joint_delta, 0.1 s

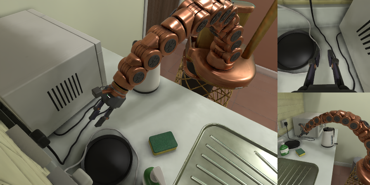R joints 58 17 -11 15 20 8 163, 634 -566 87, 51 -49 -71, -59 -80 12, 24. Torso joints 546. Camera 927 -382 600, -66 -8 -75, -16 99 4

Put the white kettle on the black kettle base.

R500498501501500502494500
